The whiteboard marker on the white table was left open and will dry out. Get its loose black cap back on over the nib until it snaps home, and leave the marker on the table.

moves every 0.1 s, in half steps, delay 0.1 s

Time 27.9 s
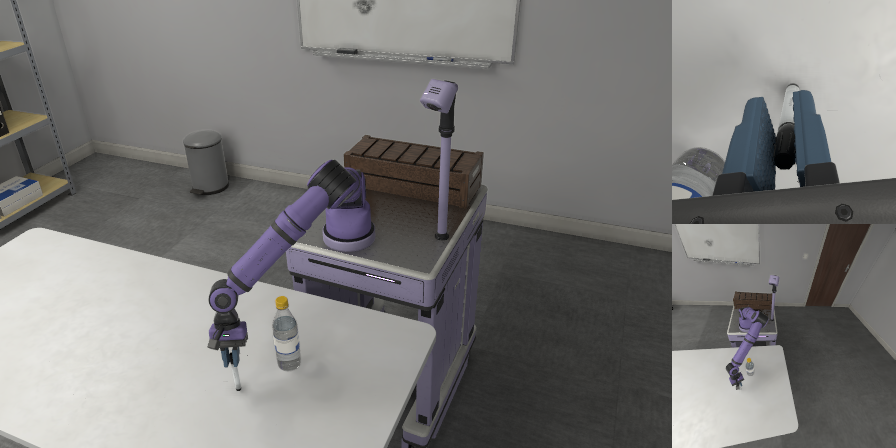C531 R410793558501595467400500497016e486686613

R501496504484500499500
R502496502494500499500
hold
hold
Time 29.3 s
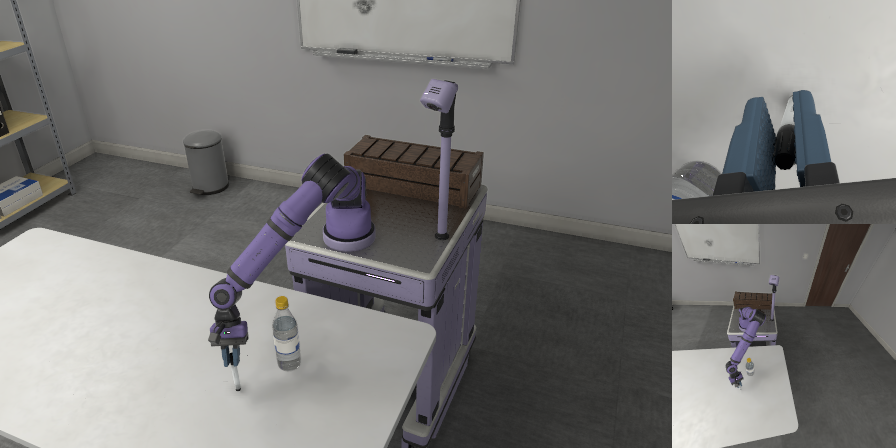C531 R410794558501591458400500497016e482682616

hold
R502498502
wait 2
R502494502
R502490502
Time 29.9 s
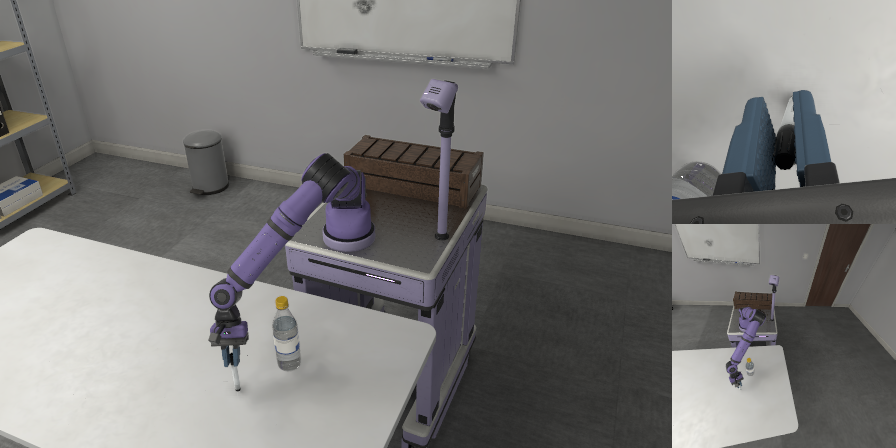C531 R410794558501591458400500497016e482682616

R502494502
R502500502
R502502500
R500502500
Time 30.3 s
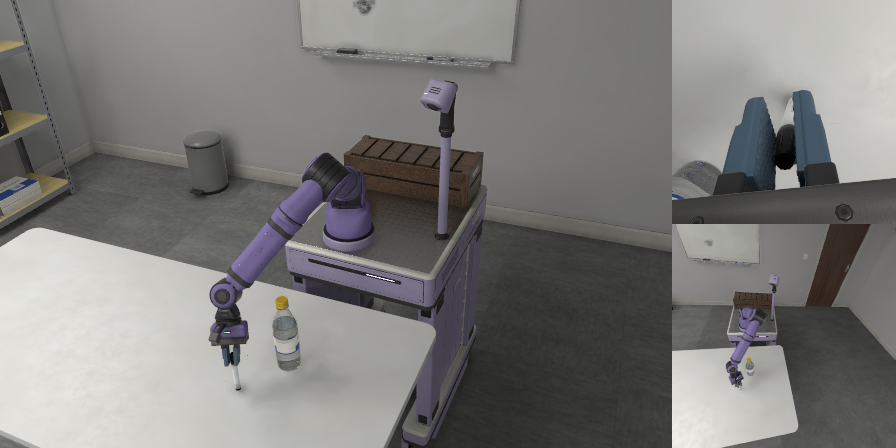C531 R410794558501591458400500497016e482682616

hold
hold
R502498502500500500530
hold
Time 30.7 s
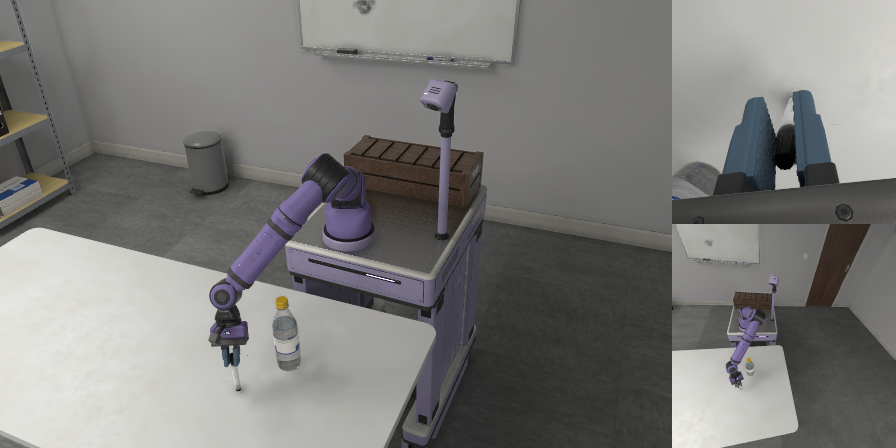C531 R410794558501591458400500497024e482682616

hold
hold
hold
hold
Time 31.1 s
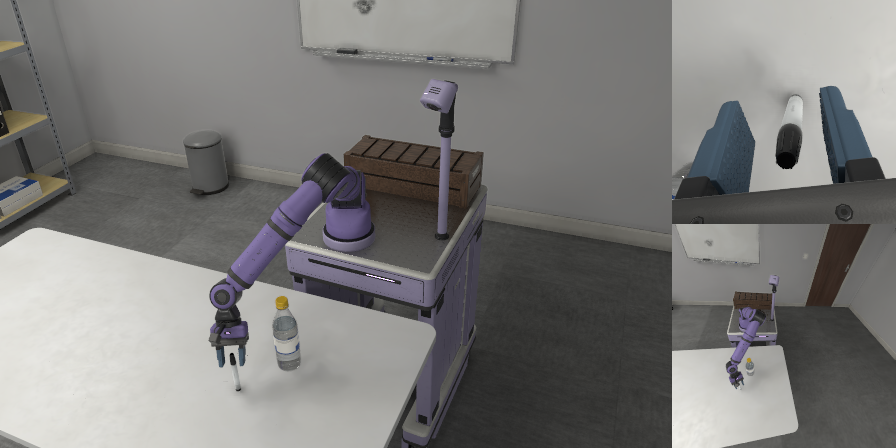C531 R410794558501591458400500497046e482682616

hold
hold
hold
R501502504492496500500
R503506507484490499500
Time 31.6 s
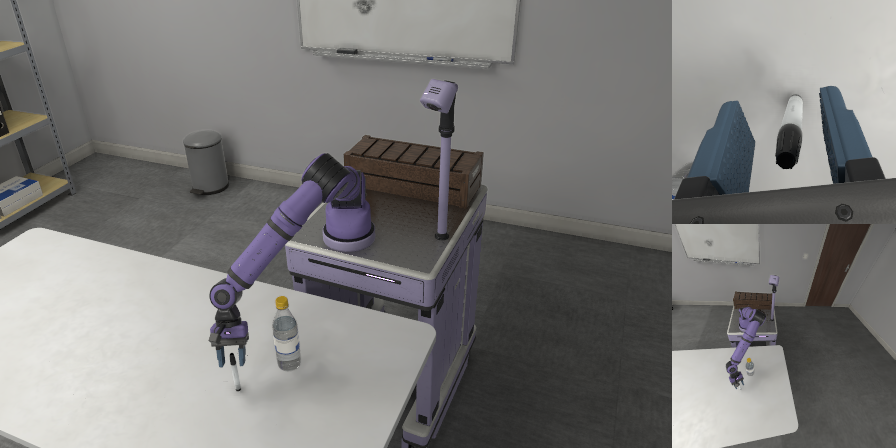C531 R410794558501590457400500497046e482682616

R502510509474484497500
R502512511466478496500
R502514513462476495500
R501514515459476492500e436522502
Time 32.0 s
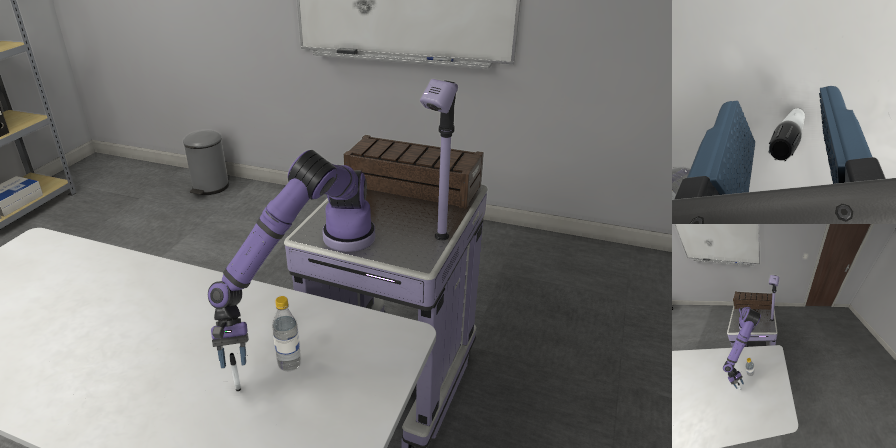C531 R410797560510580441401500483046e472681618

R499514514459476490500
R497512514460474488500
R498512510460474486500
R499512504462476485500
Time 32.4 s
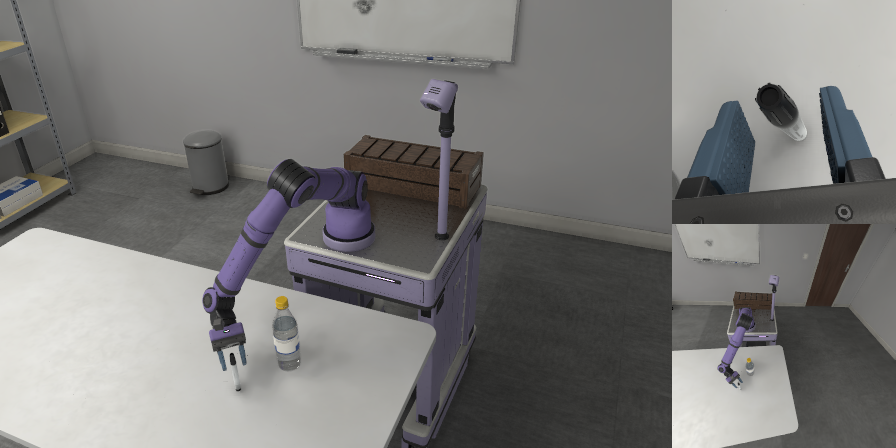C531 R410801562531554422407500463046e454689619

R502512500468478486500
R502510500474482487500
R504506501480486490500
R504504501485490491500
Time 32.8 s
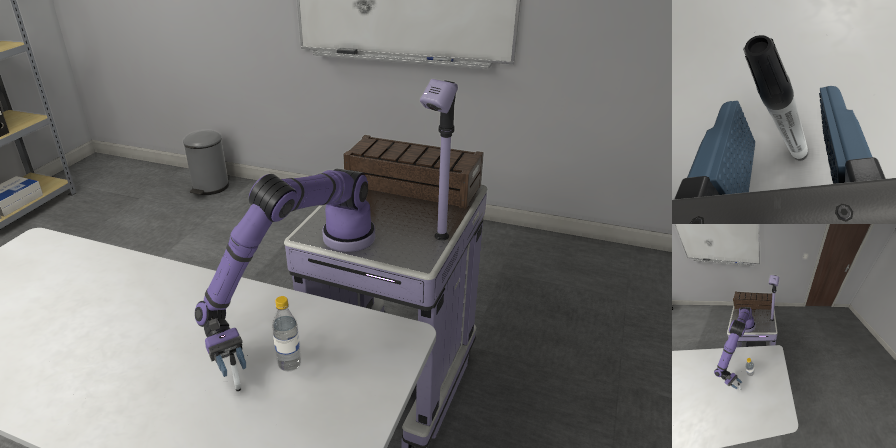C531 R410804562545536418413500451046e444697619

R502500502493494495500
hold
R502498500
hold
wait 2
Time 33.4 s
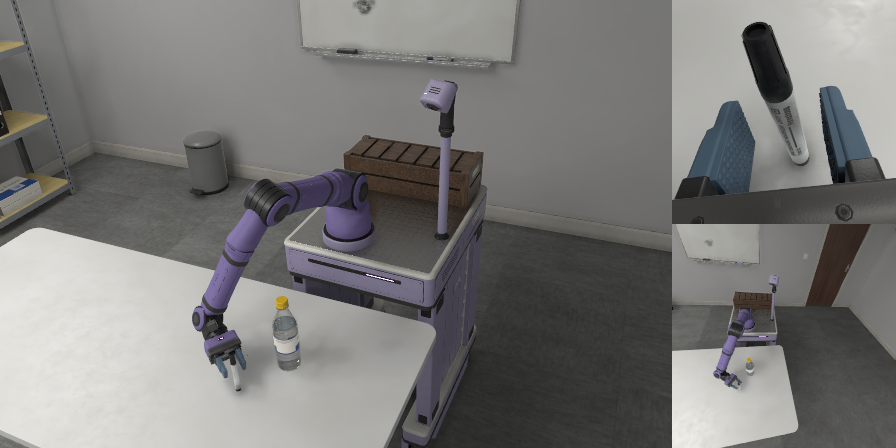C531 R410804562550530419415500448046e440701620

R502498502498500500462
hold
hold
hold
hold
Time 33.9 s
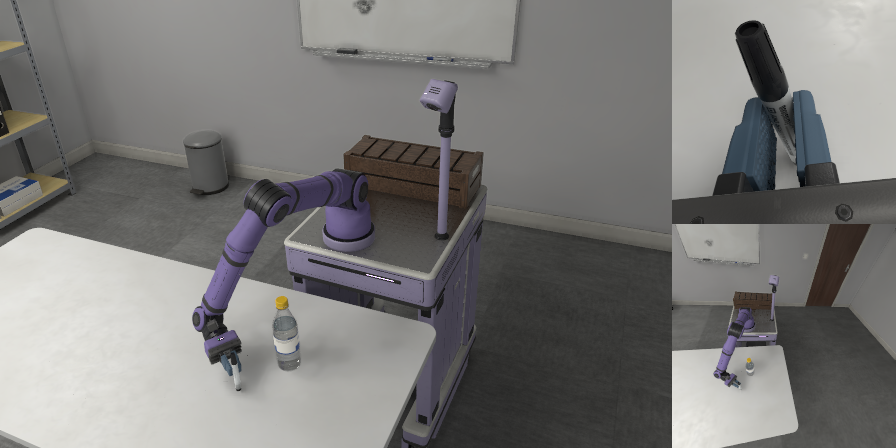C531 R410804562550529418415500448015e440702620

hold
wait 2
R506480489
R511462474502500502500
R525450454503498505500
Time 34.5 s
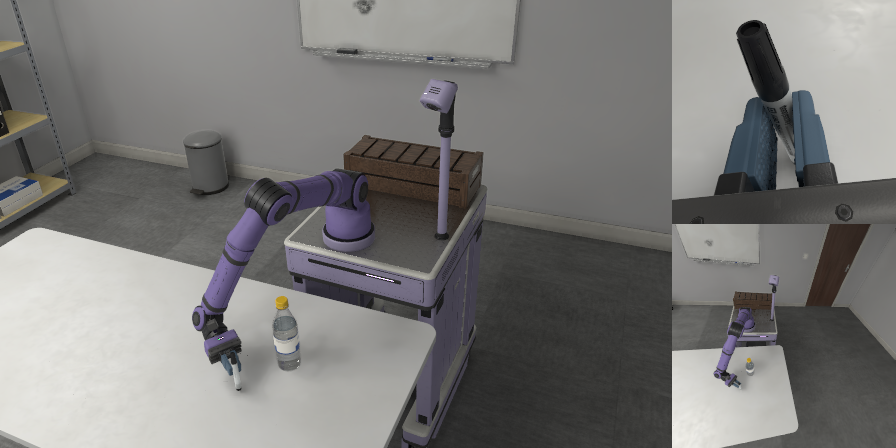C531 R411802560550530418415500448015e441701620

R540444440507498505500
R554446431516498513500
R565450429523496521500
R574458431530494526500e607456486
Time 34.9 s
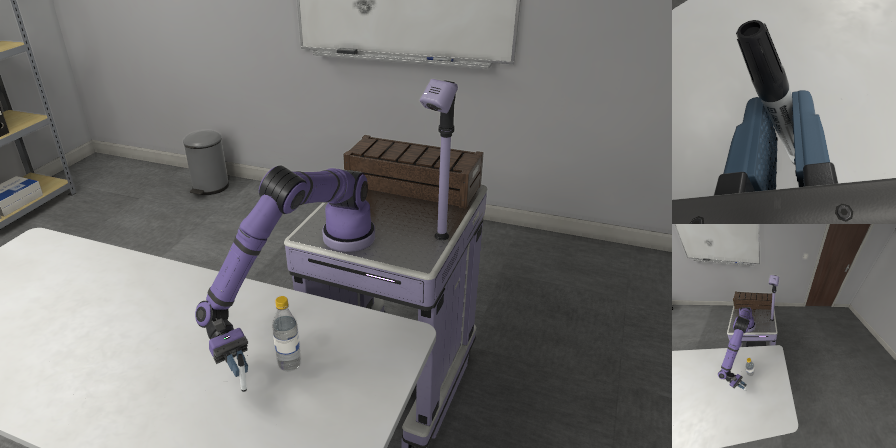C531 R420791547549541423416498446015e452691619

R581466438537492532500e617464486
R592474446540492534500e622472489
R600480456542490537500e628480490
R603494473542490537500e630494490
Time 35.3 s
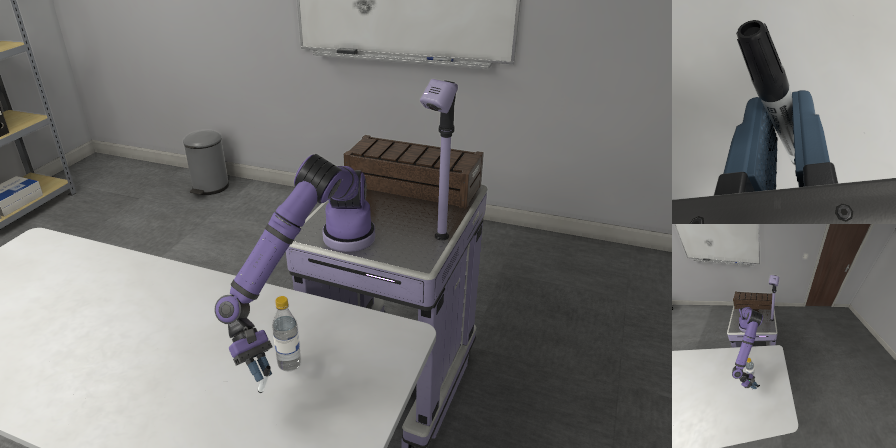C531 R439784533539571441420495440014e477683616

R606504488544492537500
R609516507544492537500
R606526522542490537500
R600536540542490537500
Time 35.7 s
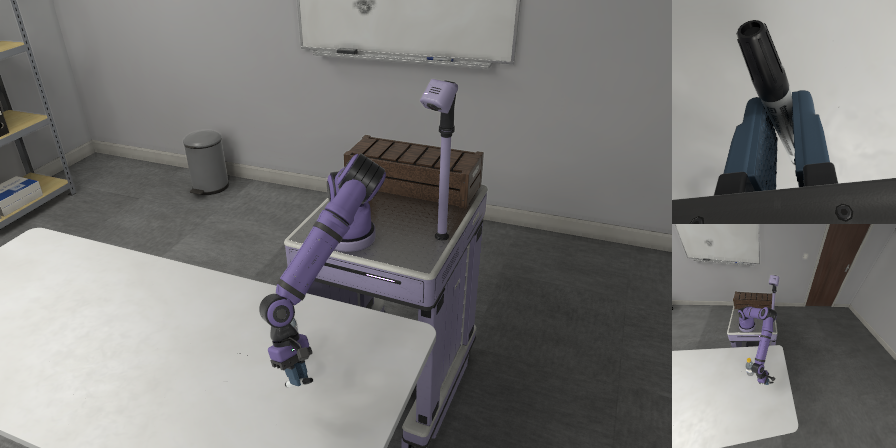C531 R462786531519593470426494433014e506683615

R594544551542492535500e635556506
R586550561540492534500e628564510
R579556568539492532500e617566516
R568558572532494526500e598562519
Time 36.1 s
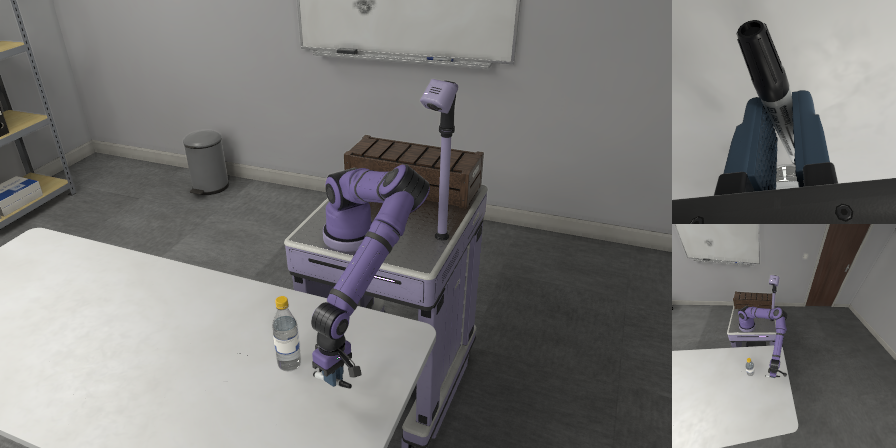C531 R484798544492600503433497426014e540697618

R563564573526494521500
R550560567521496516500
R540556557514498511500
R528550546507500505500
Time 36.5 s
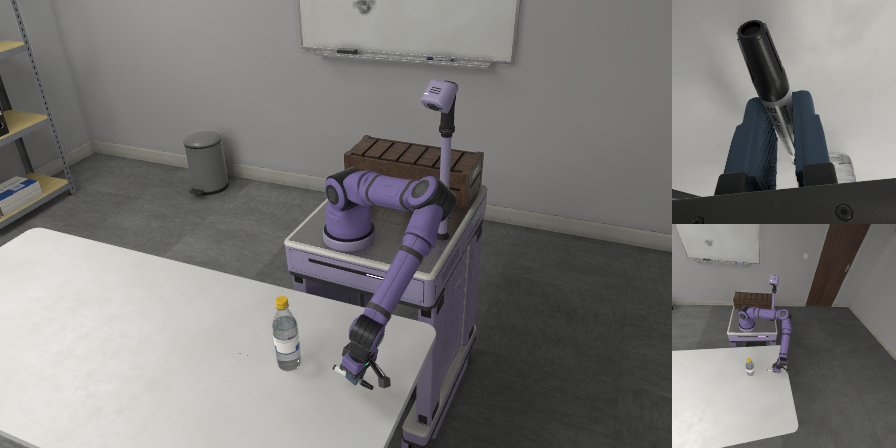C531 R495810556479596518435500424014e554706622

R519544536
R511536527502500500500
R505524515
R502512509
